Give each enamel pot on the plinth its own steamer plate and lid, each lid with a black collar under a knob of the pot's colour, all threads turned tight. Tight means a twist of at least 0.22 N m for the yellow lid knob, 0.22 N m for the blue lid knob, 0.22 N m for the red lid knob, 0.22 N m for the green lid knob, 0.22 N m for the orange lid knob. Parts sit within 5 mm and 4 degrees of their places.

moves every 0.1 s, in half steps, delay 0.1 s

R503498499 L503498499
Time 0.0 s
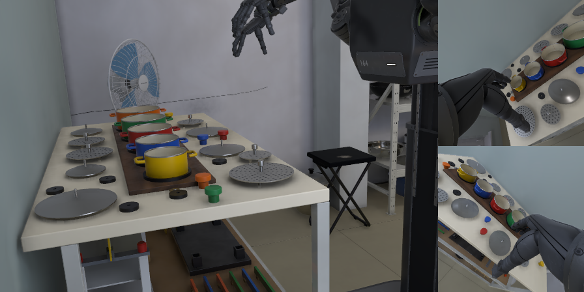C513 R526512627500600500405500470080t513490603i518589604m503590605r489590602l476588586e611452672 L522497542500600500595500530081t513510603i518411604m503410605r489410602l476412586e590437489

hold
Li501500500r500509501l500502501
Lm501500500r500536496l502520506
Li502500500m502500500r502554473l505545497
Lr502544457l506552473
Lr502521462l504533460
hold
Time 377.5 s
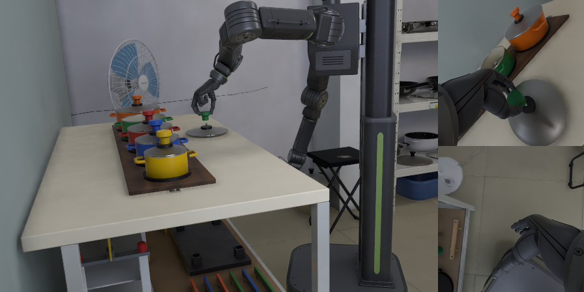C513 R563683736456563436507573568080t513490603i518589604m503590605r489590602l476588586e602569733 L484561634499600500599501510028t513482604i520441605m505442605r491464547l482465543e517489566

hold
hold
L503500499
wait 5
L501500498
L501500496
hold
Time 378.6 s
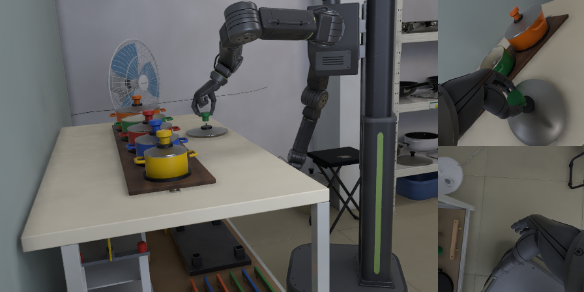C513 R563683736456563436507573568080t513490603i518589604m503590605r489590602l476588586e603568734 L484562634499600500600501510028t513482604i520441605m505442605r491464547l482465543e517490566

hold
hold
L502502501
L504508501499500497500
hold
hold
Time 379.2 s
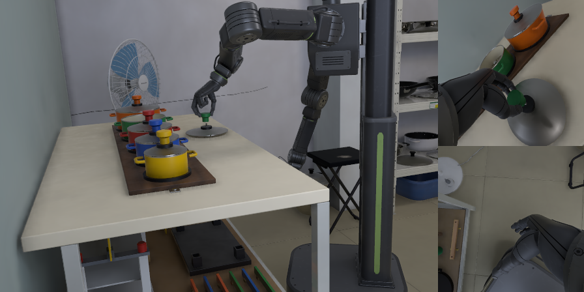C513 R563683736456563436507573568080t513490603i518589604m503590605r489590602l476588586e603568734 L484562633500600500600500510028t513482604i520441605m505442605r491464547l482465543e517490566

L503500499
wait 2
L503500499
L503502499501500503500
L504506499
L504508501
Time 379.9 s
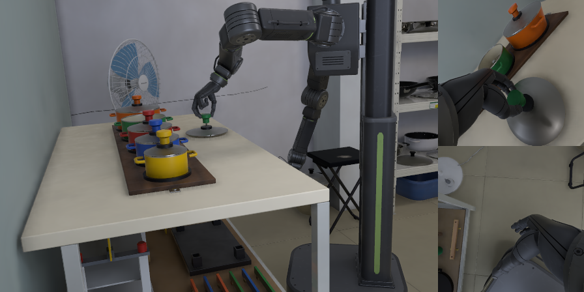C513 R563683736456563436507573568080t513490603i518589604m503590605r489590602l476588586e603568734 L484563633500600500600500510028t513482604i520441605m505442605r491464547l482465543e517491566

L502510501
L502510501
L503508499
L503504499
hold
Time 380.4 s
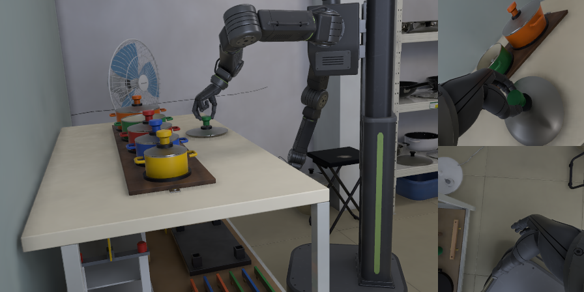C513 R563683736456563436507573568080t513490603i518589604m503590605r489590602l476588586e603568734 L484565634500600500600500510028t513482604i520441605m505442605r491464547l482465543e517492566

hold
hold
hold
L500500500500526500500
L500502500500554500500
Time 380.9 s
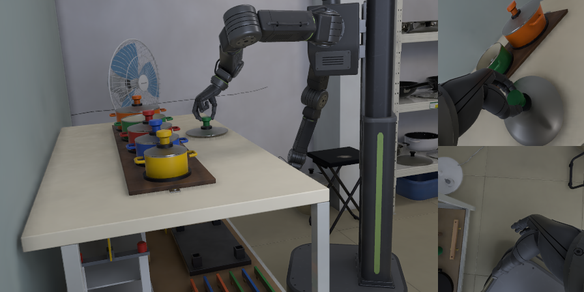C513 R563683736456563436507573568080t513490603i518589604m503590605r489590602l476588586e603569734 L484566634500600500600500509028t513482604i520441605m505442605r491464547l482465543e517492566

L500502500501584498500
L500504500501604498500
L500506500500616500500e543502445
L500506500502620501500i497512497m501509497e534506459
L502508501502614501500e519502477
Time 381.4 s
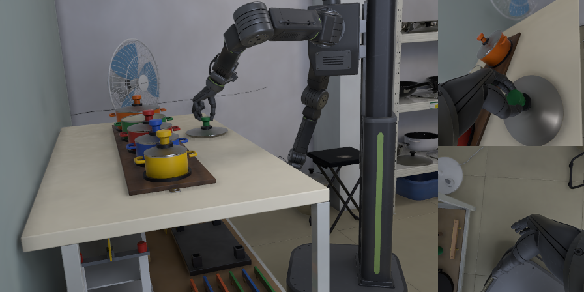C513 R563683736456563436507573568080t513490603i518589604m503590605r489590602l476588586e603568734 L484566634501600499585498447028t514482604i520441605m505442605r491464547l482465543e523491557

L500508500504606501500t502478494m500510497e506494496
L500508500504600501500t502476493i499513497e497516503
L499508502502600501500t502475492m500511496e491542507
L501510503503604499500
L503510503503612499500t500476493
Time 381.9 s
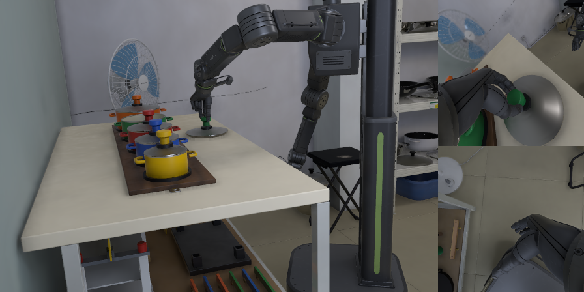C513 R563683736456563436507573568080t513490603i518589604m503590605r489590602l476588586e602569733 L484566634500600498525498403028t515482604i520441605m505442605r491464547l482465543e525493554

L503508503503618497500
L506508502503622497500e453532566
L506506502503620497500e449516578
L504504501503608499500t499477493m500509498
L504502499501588498500t499484496i499509498m500506498e461496569
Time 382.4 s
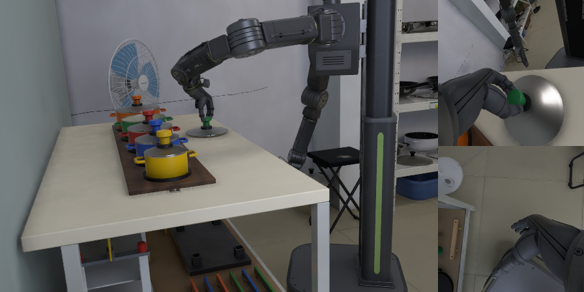C513 R563683736456563436507573568080t513490603i518589604m503590605r489590602l476588586e602569733 L484566634499600500445499416028t515482604i520441605m506442605r491464547l482465543e518501564

L503498499501560498500t500496500i500502500m500502500
L501496498499526497500t500501500i500499500m500500499e487484525
L503496497498482499500t500501500i500499500m500499500
L505498498500444500500t500502500i500498500m500498500
L505498498500412500500t500502500i500498500m500498500e535486436
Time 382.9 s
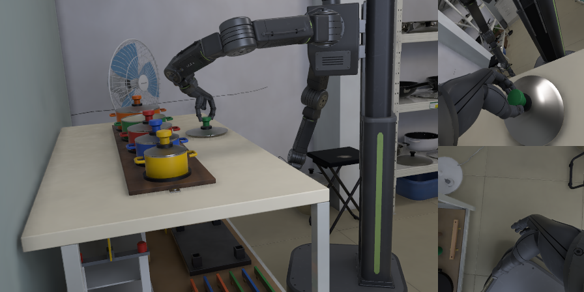C513 R563683736456563436507573568080t513490603i518589604m503590605r489590602l476588586e603569734 L484566634500600500427500432032t515484605i520439606m506440605r491464547l482465543e514499572

L504498499500390500500t500505500i500494500m500494500r500500501l500500501
L502498501500380500500t499504500i500495500r501503503l501502503
L501496503502378501500t498502500r500501504l500501503e544466441
L501496503502384501500r500501503l501502505
L502496501504392501500r500499504e524458473
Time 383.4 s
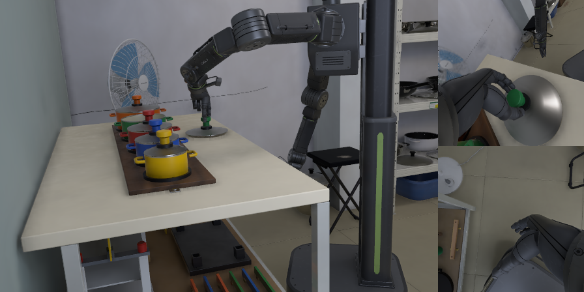C513 R563683736456563436507573568080t513490603i518589604m503590605r489590602l476588586e603568734 L484566634500600498497498400042t514489605i520433606m506434605r491466550l482466545e522495558

L504498501504400501500l501501503e520482479
L506496502504404499500
L503496503504402501500r500500502l500500501
L499496502501394503500l500500501
L496496501501382503500
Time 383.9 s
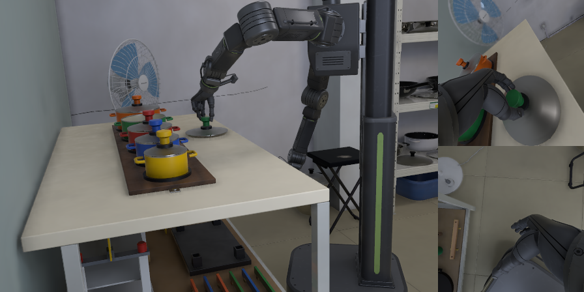C513 R563683736456563436507573568080t513490603i518589604m503590605r489590602l476588586e603568734 L485566634502600499564498423042t513488605i520433606m506434605r492465554l482467549e526491553

L494496500502374505500r500501501
L494494500502374505500t500497500i500503500m499503500e457524555
L498496499501386504500t500495500i500505500m499505500e451506568
L503496499499404502500i500506500e451486574
L504498499497436501500t500495500i500506500m500505500
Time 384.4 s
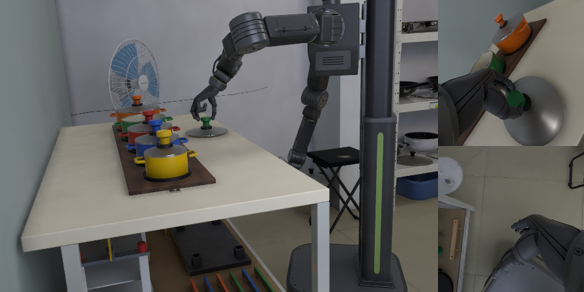C513 R563683736456564436507573568080t513490603i518589604m503590605r489590602l476588586e603568734 L484566634501600501600499503034t513485605i520438606m505438605r492466555l482467550e519496563

L503498499497466501500t500496500i500505500m500505500
Lt500498500
Lt501491498i499505499m500503499r500500499l500500499
Lt502481495i499509497m500507497r500500497l500500498
Lt503474492i498512496m500510496l501500498
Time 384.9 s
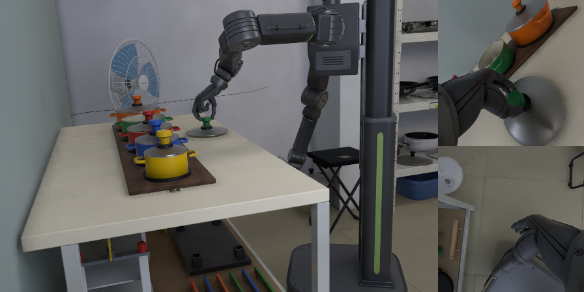C513 R563683736456563436507573568080t513490603i518589604m503590605r489590602l476588586e603568734 L484566634500600500598500517030t513483605i520441606m505441605r492466555l482467549e516495567

L503500499500514500500i498512496m500511496l501499498e503486497
L500502500500538500500t503474492i498514496m500512496r500500498l501499498
L500502500500568500500t502475492r500500498e527482459
L500504500500594500500r500500498l500500498
L502506501500610500500
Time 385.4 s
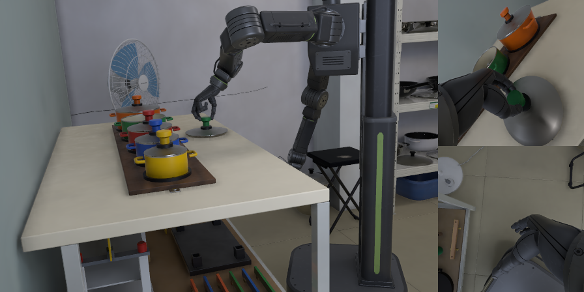C513 R563683736456563436507573568080t513490603i518589604m503590605r489590602l476588586e603568734 L484566634501600500599499486028t513482604i520442605m505441605r492466551l483467546e520492561

L502508501500618500500t502476493i498513497r500500498l500500498e543500445
L503510499502618501500e534508457
L503510499502614501500t502478494m499510497r500500498l500499498e519498477
L503510499502606501500i499512497r500499498e505492498
L500512500502598501500t502479494e497514503
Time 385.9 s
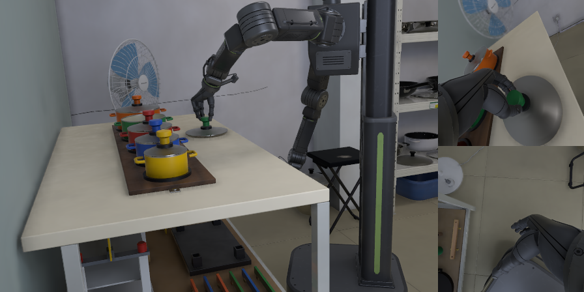C513 R563683736456563436507573568080t513490603i518589604m503590605r489590602l476588586e602568733 L484566634501600498557498418028t513482604i520441605m504441605r492466548l482466544e526491554

L500512500502594501500t502480494m501509497l500499499e494540506
L502512501503600499500i499511497r499499499
L504512501503610497500t501476493i499512497m500509497
L506510500503618497500t501474492i498513497m500510497
L506508500503622497500m500511497r500499500e457532561
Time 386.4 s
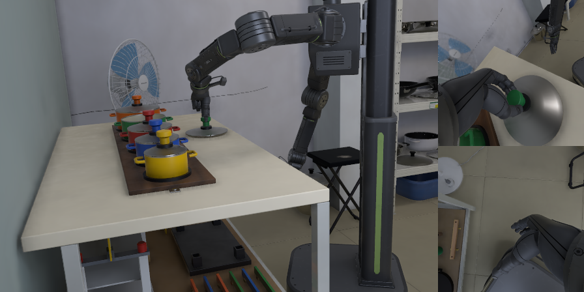C513 R563683736456563436507573568080t513490603i518589604m503590605r489590602l476588586e602569733 L484566634499600498496498400028t514482604i521442605m505442604r491465547l482465543e524497556

L506508500503616497500e454518571
L504506499503604497500e456508571
L505504498501580498500t501486497i499507498m500505498
L503500497501550498500t500499500i500499500m499500500
L503498497500512500500t500501500m500499500r500501500
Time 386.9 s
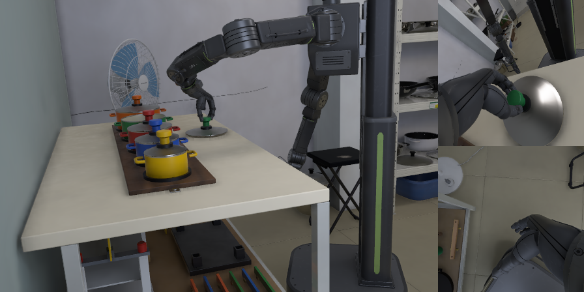C513 R563683736456563436507573568080t513490603i518589604m503590605r489590602l476588586e602569733 L484566634500600500430500428028t513483604i520442605m505442604r491464547l482465543e516500568

L503498497500472500500t500501500i500498500m500498500
L503498499500436500500t500502500i500498500m500498500
L503498499500406500500t500502500i500497500m500497500e536486439
L502498501500390500500t500505500i500494500m500494500r500500502l500501503
L502498501502380501500t500503500r500501503
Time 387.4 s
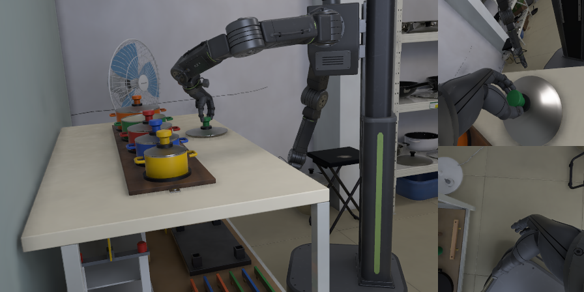C513 R563683736456563436507573568080t513490603i518589604m503590605r489590602l476588586e602569733 L484566634500600499457499410035t513486604i520438605m505438605r492465547l482465543e518500564

L501498503502382501500r500502504l500502505e539466450
L501498503502386501500r500501505l500500503
L501496503504394501500t499500500
L504496501504398501500r500499503l501500501
L504496501504398501500m500500501r500500502l500500501
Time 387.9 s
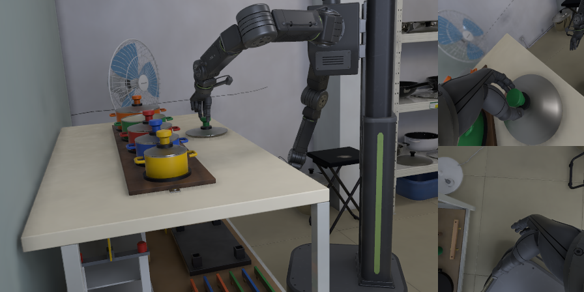C513 R563683736456563436507573568080t513490603i518589604m503590605r489590602l476588586e602569733 L484566633500600498537498407042t513488604i520434605m505433605r492466553l481466548e525493554

L501496503504392501500l500500501
L497496501503384503500r500500501l500500501
L496496501502378505500
L496496501501376504500t500499500i500501500m500502500l501501501
L498496499501386504500t500495500i500505500m500506500e452514564
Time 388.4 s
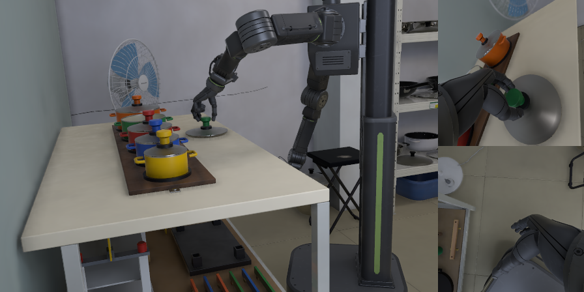C513 R563683736456564436507573568080t513490603i518589604m503590605r489590602l476588586e602569733 L484566633501600499592498462042t512488604i520434605m505433606r492466555l482466549e525496554

L500496500499400504500e449490573
L503498499499428502500t500495500i500505500m500506500e459478562
Lt500496500i500505500m500505500
Lt500496500i500505500
Lt501495499i499503499m500504498
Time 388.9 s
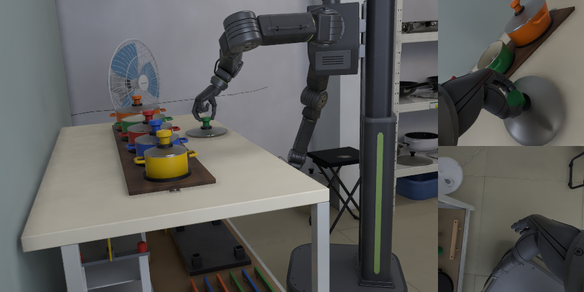C513 R563683736456563436507573568080t513490603i518589604m503590605r489590602l476588586e602569733 L484566634500600501599500517031t512484605i520440606m505440606r492466555l482467550e517496566

Lt502485497i499506499m500507497r500500498l500500498
Lt503475493i498510497m500511495
Lt503475492i499511497m500511496r500500497
L502498501499506502500t503474492i499513497m500513496l501500498
L500500500499530502500r500500498e510486484
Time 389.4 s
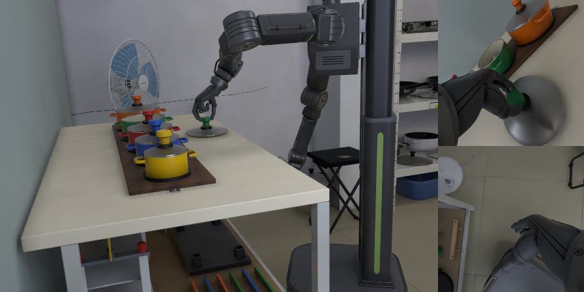C513 R563683736456563436507573568080t513490603i518589604m503590605r489590602l476588586e602569733 L484566634500600500598500517028t512482604i520441605m505441605r492466553l482467548e516496567

L500502500498558499500r500500498l501499498
L500504500498586499500t502477493i498512497r500500498l500500498
L500504500500606500500t501479494i498510497m499511496r500500498l500500498e543484443
L502506501501616498500t501481495i498509498m499510497r500500498l500500498e543488445
L502508501501620498500t501482496m500509497r500500498e537496456
